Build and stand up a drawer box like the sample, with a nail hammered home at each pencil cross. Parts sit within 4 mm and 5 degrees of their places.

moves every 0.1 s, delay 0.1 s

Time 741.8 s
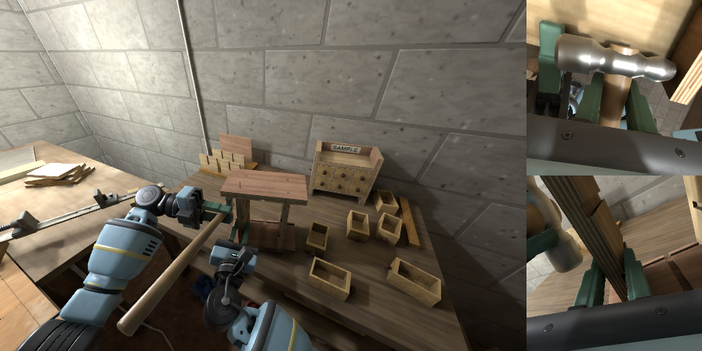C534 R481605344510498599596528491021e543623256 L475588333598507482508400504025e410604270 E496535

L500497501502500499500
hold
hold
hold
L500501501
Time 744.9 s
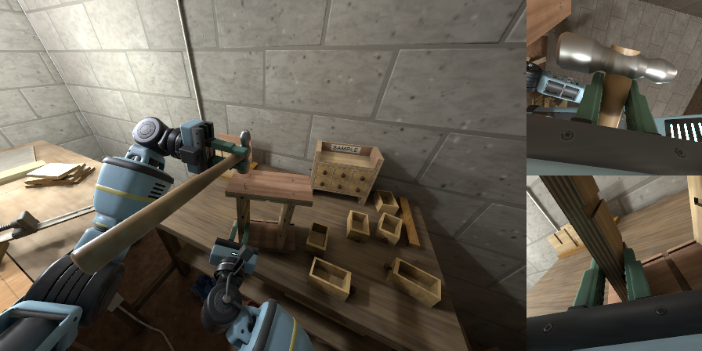C534 R481605344510502599596528490033e542623255 L487546332595510470510401498025e418583288 E496535

hold
hold
hold
R500498500499500498500
R500495500498500495500
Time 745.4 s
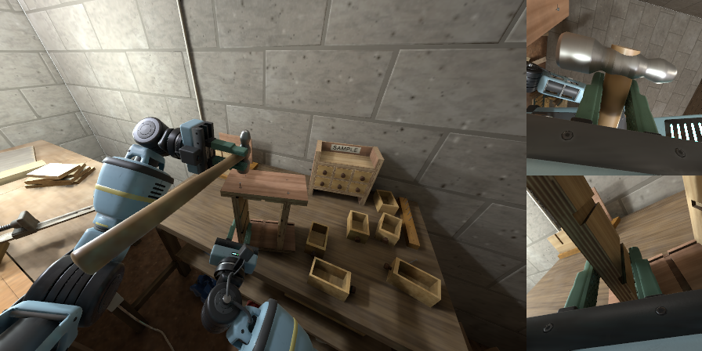C534 R481604344510503599596526490033e542623255 L487546333595510470510401498025e418583288 E496535

R501491501497500492500
R501489501496500490500
R501489501496501490500
R500490501497501491500
R500492501497500493500
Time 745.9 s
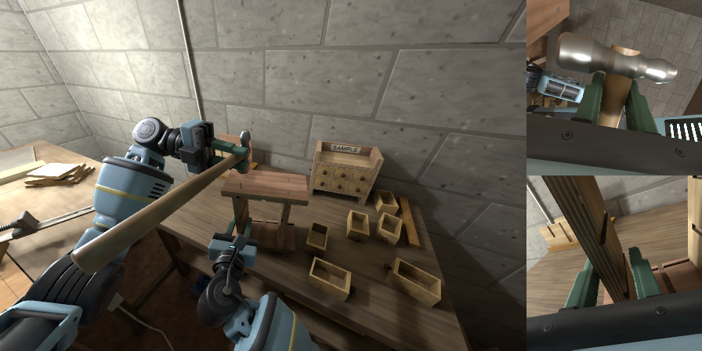C534 R481599344511507599599509488033e540621257 L487546333595510470510401498025e418583288 E496535

R501495500498500495500
R501497500499500497500
hold
hold
hold
R498501500500500498500
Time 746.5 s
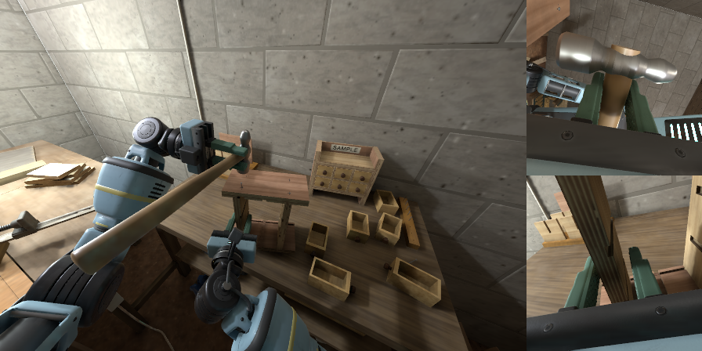C534 R481598344511509599599504488033e540621258 L487546333595510470510401498025e418583288 E496535

R497502500500501496500
R498501500
hold
hold
R500500500500500500467
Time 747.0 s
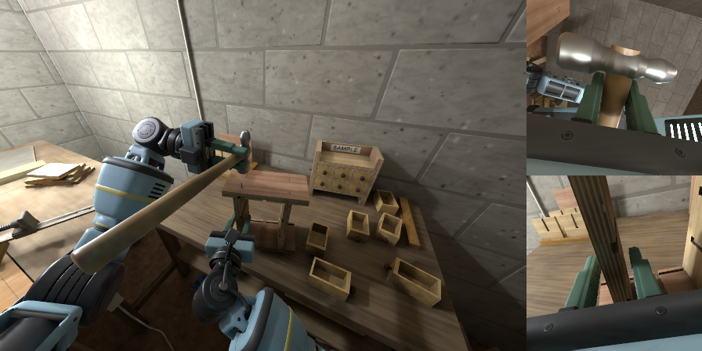C534 R481598344513509599599501487033e539620259 L487546333595510470510401498025e418583288 E496535

hold
hold
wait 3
R500499500501500500500
R500499501502500500500
R500499503503500500500
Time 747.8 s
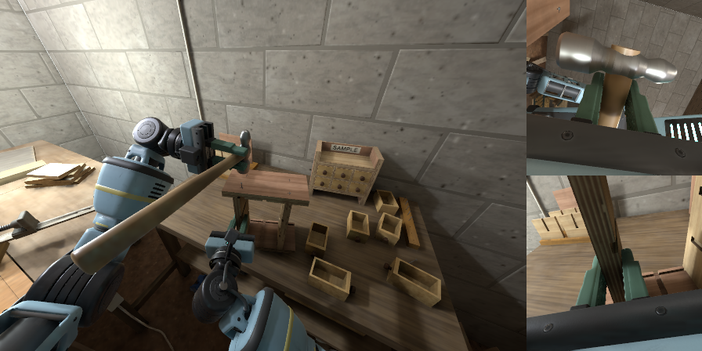C534 R481598345513508599599501487018e539620259 L487546333595510470510401498025e418583288 E496535

R501499503504500500500
R500499502
R500499502503500499500
R500499503504500499500
R501499503
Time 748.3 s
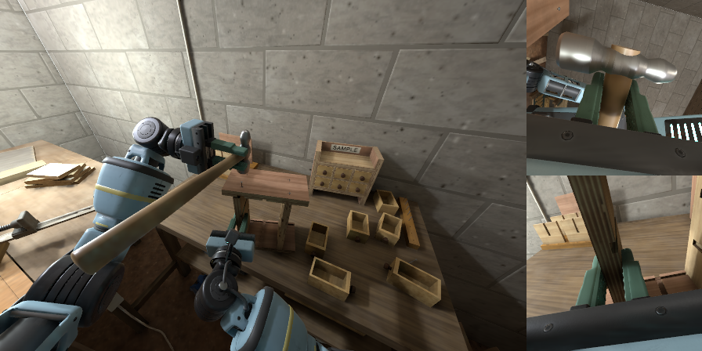C534 R481598346513503599599501487018e540620260 L487546333595510470510401498025e418583288 E496535

R500499502502499500500
hold
hold
R501499500502500500500 L506504499500500501500
R501499501 L512509498
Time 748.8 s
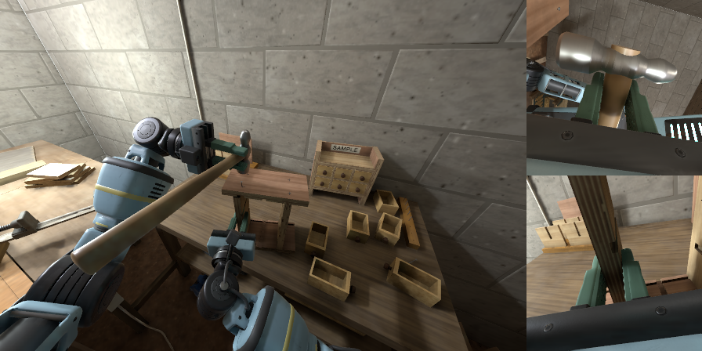C534 R481598347512501599599501488018e541620260 L488546333595511470511401498025e418583288 E496535

R501499501502500501500 L513515498500499501500
L509519499501499501500
R501499500 L504518499
R501499501501500501500 L501513499e497505497
L500507500
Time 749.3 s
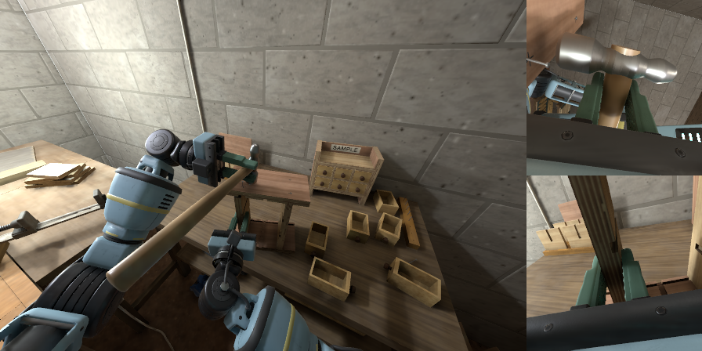C534 R481597347512500599599502488018e541620260 L492555332595512471512401497025e419588285 E496535

R500500500501500500500
hold
hold
L498498499
L497498500
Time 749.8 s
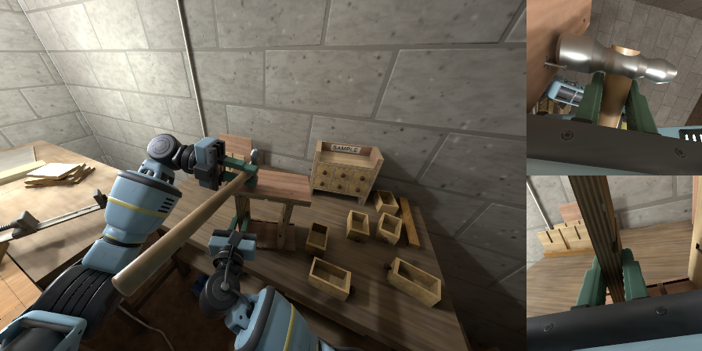C534 R481597347512499599599503488018e541620260 L492556332595513471512401497025e418588285 E496535

L496499500
L496499500
L496499500
L496499501
L496499501
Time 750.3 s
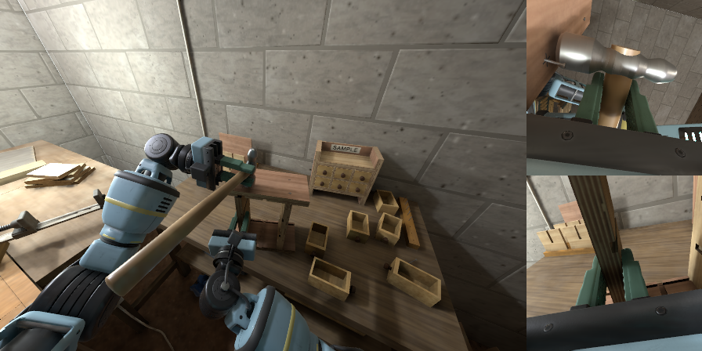C534 R481597347512499599599503488018e541620260 L490556332595512471512401497025e418588285 E496535

L496498500
L496499500
L497499500
hold
hold
